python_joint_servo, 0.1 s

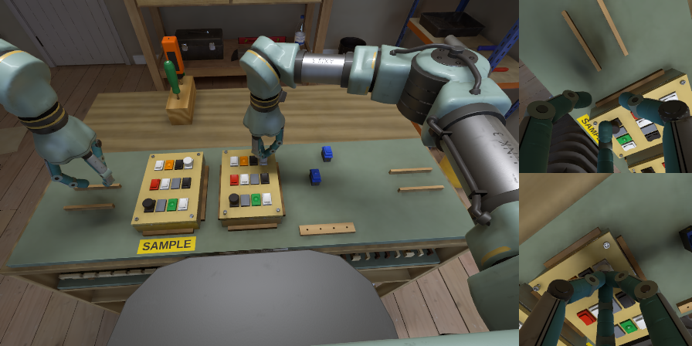R joints 90 16 -96 84 -121 101 9, 537 -44 100, 0 0 -100, -89 -46 0, 0, tips 0 -8 147, 7 4 148, -7 4 148. L joints 98 61 -98 112 -121 106 17, 445 325 149, 0 0 -100, 100 -1 0, 37, tips 0 27 146, 23 -14 147, -23 -14 147. Torso joints 325. Base. Head -4 52. Camera 100 -3 577, 61 -4 -79, -7 -100 0
right.servo_j([1.564, 0.279, -1.678, 1.458, -2.115, 1.759, 0.158])
right.gripper.move(0.000)
right.move_thumb(0.000, -0.008, 0.147)
right.move_index(0.007, 0.004, 0.148)
right.move_middle(-0.007, 0.004, 0.148)
left.servo_j([1.707, 1.064, -1.708, 1.961, -2.103, 1.843, 0.301])
left.gripper.move(0.037)
left.move_thumb(0.000, 0.027, 0.146)
left.move_index(0.023, -0.014, 0.147)
left.move_middle(-0.023, -0.014, 0.147)
torso.move(0.325)
base.move(0.000, 0.000, 0.000)
head.move(-0.067, 0.909)

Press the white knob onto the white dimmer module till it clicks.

right.servo_j([1.534, 0.275, -1.688, 1.441, -2.127, 1.735, 0.159])
right.move_thumb(0.000, -0.004, 0.144)
right.move_index(-0.001, 0.000, 0.144)
right.move_middle(0.000, 0.000, 0.144)
left.servo_j([1.705, 1.059, -1.709, 1.951, -2.102, 1.842, 0.296])
left.move_thumb(0.000, 0.026, 0.146)
left.move_index(0.022, -0.013, 0.146)
left.move_middle(-0.023, -0.013, 0.146)
